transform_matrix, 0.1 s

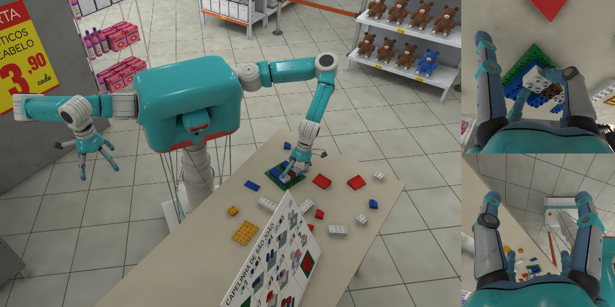R 326 -394 326, 0 1 -100, -70 71 0, 126, tips 0 -73 123, 72 0 123, 0 72 123, -72 0 123. L 395 340 40, 5 -17 -98, 97 25 0, 25, tips 0 17 122, 83 0 119, 0 -21 122, -84 0 118. Base. Camera 1241 -261 1137, -67 24 -70, 37 93 -3
right matrix: -0.711 -0.703 -0.001 0.326 -0.703 0.711 0.005 -0.394 -0.003 0.005 -1.000 0.326; gripper: 0.126; thumb: 0.000 -0.073 0.123; index: 0.072 0.000 0.123; middle: 0.000 0.072 0.123; ring: -0.072 0.000 0.123
left matrix: -0.242 0.969 0.048 0.395 0.954 0.246 -0.172 0.340 -0.179 0.004 -0.984 0.040; gripper: 0.025; thumb: 0.000 0.017 0.122; index: 0.083 0.000 0.119; middle: 0.000 -0.021 0.122; ring: -0.084 0.000 0.118
base: 0.000 0.000 0.000

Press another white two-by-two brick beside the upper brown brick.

right matrix: -0.711 -0.703 -0.002 0.327 -0.703 0.711 0.005 -0.393 -0.002 0.005 -1.000 0.326
left matrix: -0.243 0.969 0.042 0.393 0.954 0.247 -0.171 0.341 -0.176 -0.001 -0.984 0.035; gripper: 0.010; thumb: 0.000 0.011 0.119; index: 0.084 0.000 0.118; middle: 0.000 -0.010 0.117; ring: -0.085 0.000 0.118
